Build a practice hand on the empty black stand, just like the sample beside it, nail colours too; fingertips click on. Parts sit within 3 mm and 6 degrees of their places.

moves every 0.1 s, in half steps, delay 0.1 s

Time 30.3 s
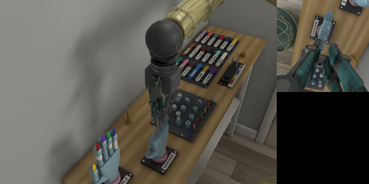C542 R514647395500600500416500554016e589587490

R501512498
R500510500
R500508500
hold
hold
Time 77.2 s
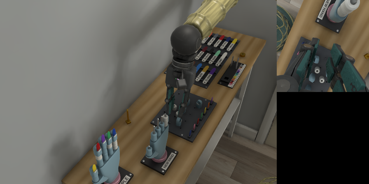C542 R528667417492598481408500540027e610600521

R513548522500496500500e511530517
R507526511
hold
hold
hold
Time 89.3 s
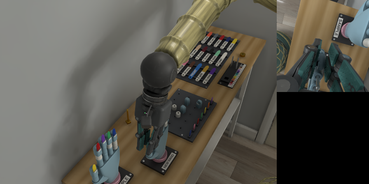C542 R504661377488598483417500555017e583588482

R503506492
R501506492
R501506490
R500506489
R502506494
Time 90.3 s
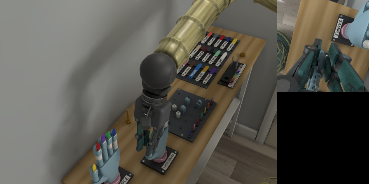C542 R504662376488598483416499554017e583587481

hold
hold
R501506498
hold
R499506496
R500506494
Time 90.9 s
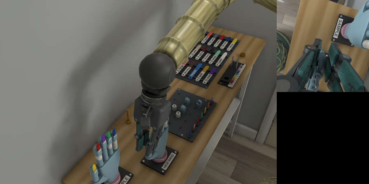C542 R503662377488598483416500555017e583588481

R498506493
hold
R498508495
R496506494
hold
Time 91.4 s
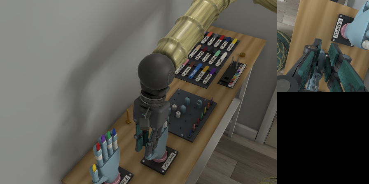C542 R503662376489598484416500555017e582588480

R497506497
R496508499
R494508498
R496506501
R497506501
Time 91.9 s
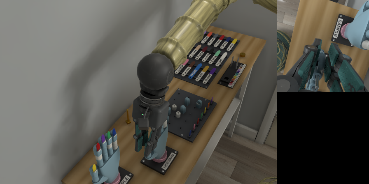C542 R503662376489598483416500555017e582588480

R497508503
R499508504
R500508506
R502506507
R504508508
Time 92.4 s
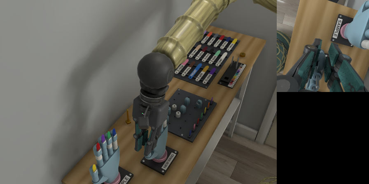C542 R503662377489598482416500555017e583588481

R504508506
R505508504
R505508504
R506508502
R506508502
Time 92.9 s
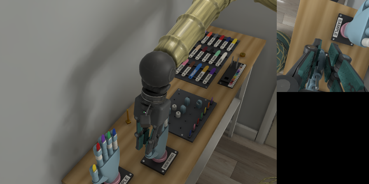C542 R504661378488598482416500554017e583587482

hold
R504508499
R504506499
R505506498
R505506498
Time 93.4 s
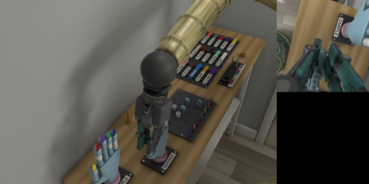C542 R504661377488598483416500554017e584587482

R503506497
R504506495
R505506493
R505506493
R505506491
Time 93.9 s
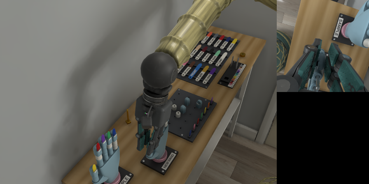C542 R504661377488598483416499555017e584586481

R504506495
R501506498
hold
R503508499
R501508498
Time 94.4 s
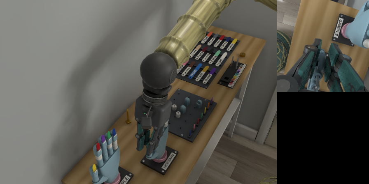C542 R504662377488598483416499554017e583586481

R500506500
hold
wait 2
R501508498
R502508494
R503506492
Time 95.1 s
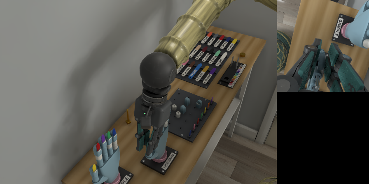C542 R504662377488598483416500555017e583586481

R503506492
R501506490
R502506488
R500506487
R498506489
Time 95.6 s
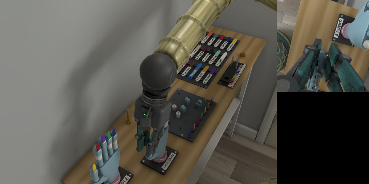C542 R504662376488598484416499555017e583586480

R499506491
R499508496
R501508498
R502508501
R501508503
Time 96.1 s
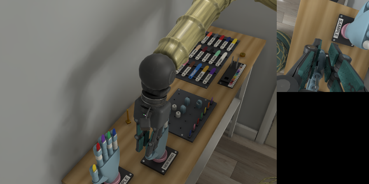C542 R504662376488598483416499555017e583586480

R501508504
hold
hold
R499506502
hold
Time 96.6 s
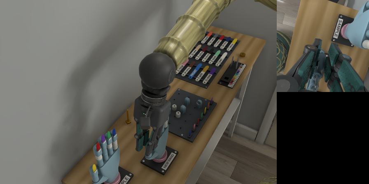C542 R503662377488598482416500554017e583586481

R500508500
R498508499
R498506499
R498506499
R496506501
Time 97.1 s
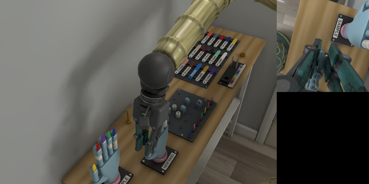C542 R503662377489598483416500555017e583586480

R496508501
hold
R496506501
R495506502
R495508502
R494508504
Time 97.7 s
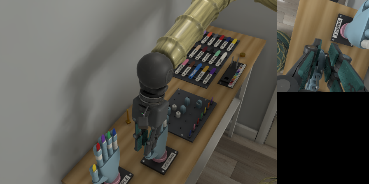C542 R502662377489598483416500554017e583586480

R496506505
R495508507
hold
R498508506
R499506508
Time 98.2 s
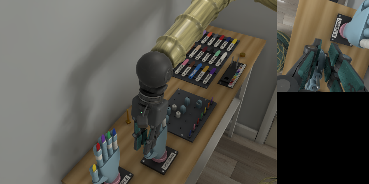C542 R502662378489598482416501554017e583587481

R501506509
R501508509
R502508511
R502508511
R502508511
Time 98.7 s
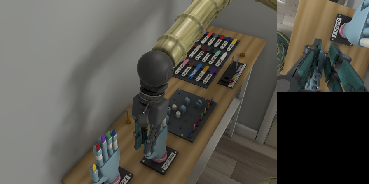C542 R502661378488598481416500554017e584586482

R504508508
R502508505
R499508502
R498506499503502499500
R499506497
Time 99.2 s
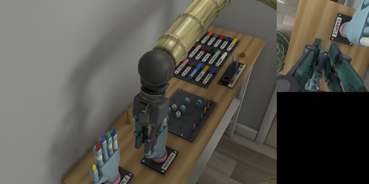C542 R503661378488598482416500554017e584586482

R499506497
R501506498
R501506503500502500500
R501506503
R502508501
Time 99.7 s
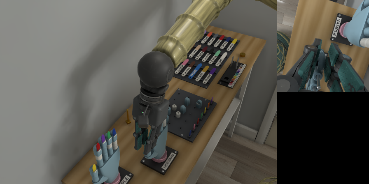C542 R502662378488598482417500556017e584585481

hold
hold
hold
R500508500
R500510500
R500512500500502500500
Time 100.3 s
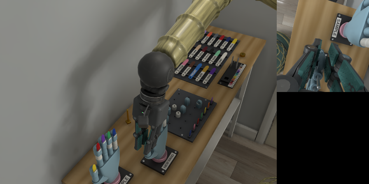C542 R503662377488598482417500556017e584585480

R500510500
hold
R503508503
hold
R504508501
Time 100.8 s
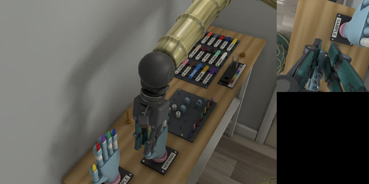C542 R503662377488598482418500557017e584585480

R504508501
hold
hold
hold
R499508497
R498508495
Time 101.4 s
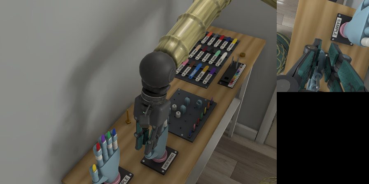C542 R503662377488598482418500557017e584584481

R496506492
R497506490
hold
hold
R498500499500500500500
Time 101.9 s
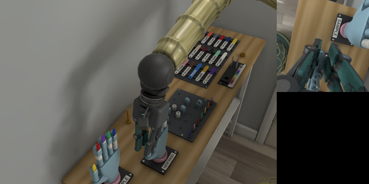C542 R503662377488598484418500557017e583584479

hold
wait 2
R499502497
R500500500500500500500
hold
hold
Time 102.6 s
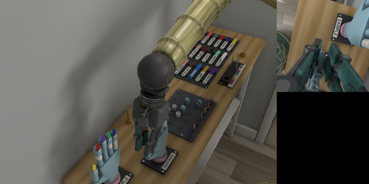C542 R503662377489598484418500557017e583584478

hold
R498500499500500500510
hold
hold
hold
hold
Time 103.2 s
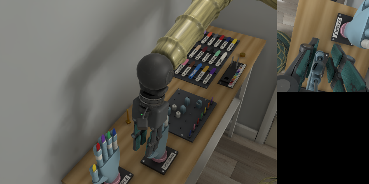C542 R503662377489598484418500557027e583584478

R500500500500500500490
hold
hold
R503500499
hold
hold
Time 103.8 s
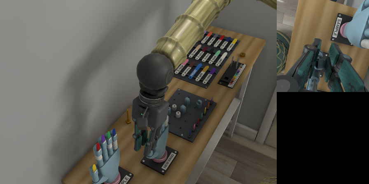C542 R503662377489598484417500556019e583584478

R500500500500500500491
R500500500500500500491
R503500499500500500491
hold
hold
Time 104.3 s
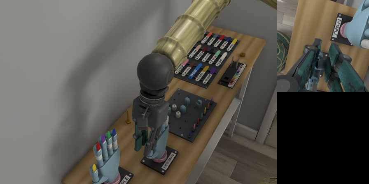C542 R503662377489598484417500556018e583584478

R499496496
R496492492497502501500
R495482490
R494474492
R496480494
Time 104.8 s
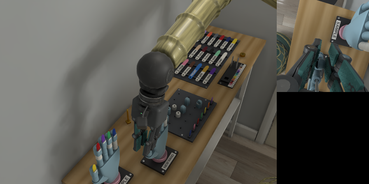C542 R502659375488598483418500557018e583583478

R499492497
hold
hold
R482498515e496514505
R461496531497500501500e496522511
R452508551492500504500e502530530
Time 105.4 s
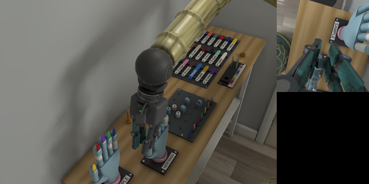C542 R500657375488598483418500557018e583583477

R455522567488500509500e509542552
R462538578483500513500e520556575
R472552579479500516500e530568589
R484566558474500520500e536584596
R494576536468500525500e537598592
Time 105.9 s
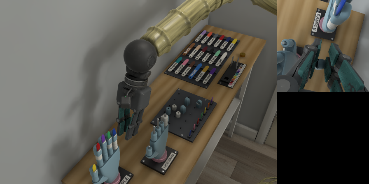C542 R489664393480594471418500557018e586596493

R500576517469500523500e534596576
R504570508474500518500e529588557
R502558501483500511500
R501546498492500506500
R501536498
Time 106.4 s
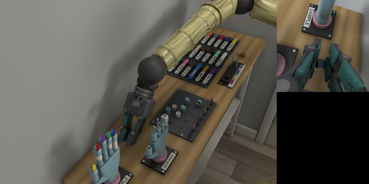C542 R488683398466579449417500556018e594619510

R501530498
R500516500
hold
hold
hold
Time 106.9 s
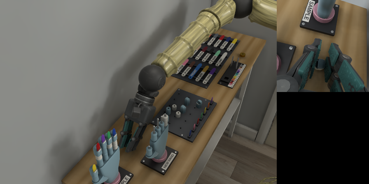C542 R488690398465578449417500556018e593622510

R501502498
R501506498e501510503
R500510500
R500512500
R500512500
R500500500
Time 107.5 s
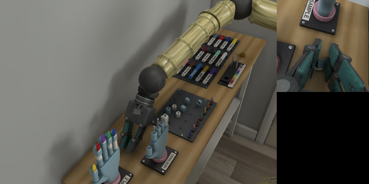C542 R488691398465578448417500556018e593624510

hold
hold
hold
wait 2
R501500498500500500510
hold
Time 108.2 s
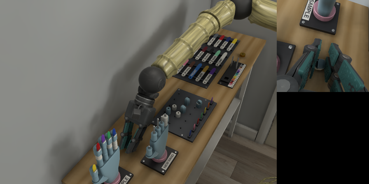C542 R488691398465578449417500556018e593623510

hold
hold
hold
hold
R501500503511500493500
R502500505522498485500
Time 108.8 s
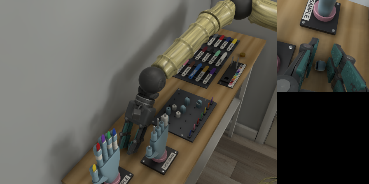C542 R488691398465579449418500557028e593623510

R502500501537496475500e459436436
R501502498542496471500
R497502497539496474500
R498500495530498481500
R499498497516500491500
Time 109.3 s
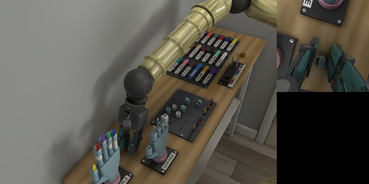C542 R488692398485596477416500554028e583608493

hold
hold
hold
hold
hold
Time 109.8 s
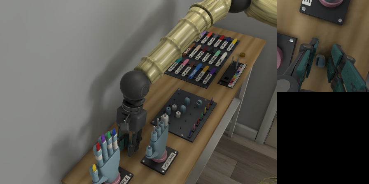C542 R488692398487597481416500554028e581605488

R500500500501500498472
hold
hold
hold
hold
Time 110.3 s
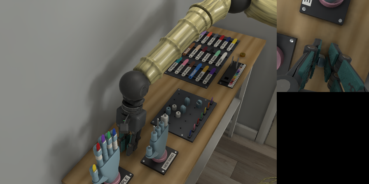C542 R488692398488598481416500554017e581605488

hold
R500488500e501500503
R500464500e507486505
R501438496e507470498
R504416489e508460494
R506408479e510454491
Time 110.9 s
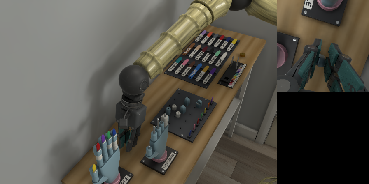C542 R488685398488597481416500554017e582602488

R510408467e506452483
R514410456e504452476
R518416449e503454473
R523436447e502462475
R531464449e502472482
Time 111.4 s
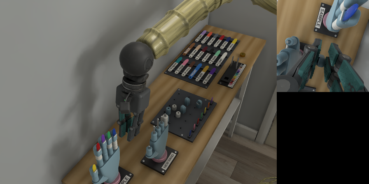C542 R491660388488598482416500554017e583589483

R535490455
R535502462
R532506471
R526508480
R519508488e502502505
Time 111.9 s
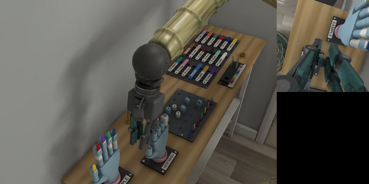C542 R500657377488598482416500554017e584583479

hold
hold
hold
hold
R500502500
R502506501
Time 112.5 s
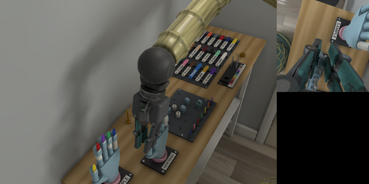C542 R503658376488598481416500554017e584583480

R502510501
R501510503
R500510500
R500506500
R500504500500500500500
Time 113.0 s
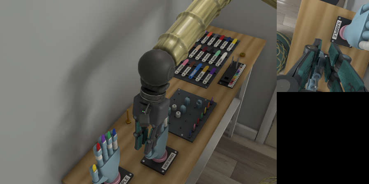C542 R503660376488597481416500554017e584584480

hold
hold
R499504497503500499500
R496506492506500496500
R496508492506500496500
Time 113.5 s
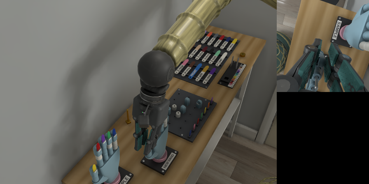C542 R503660376489598482416500554017e584584479

R498508495
R499506497500500500500
R499504497500500500500
hold
hold
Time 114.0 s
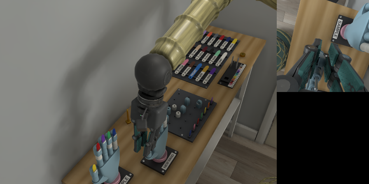C542 R502661375491598485416500554017e582583476

R498504495500500500500
R496506492503500499500
R496508492503500499500
R496510492
hold
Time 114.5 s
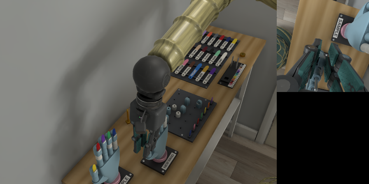C542 R502661375492599488416500554017e581582474

hold
R498506495
R498504495
R498502495
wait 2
R498508495e496514505
R499514497
R499520497
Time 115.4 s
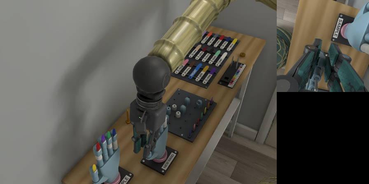C542 R502661375492599488416500554017e581583474

R499522497
R499516497
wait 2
R499506497
R501498498495500502500
R503494503490500505500
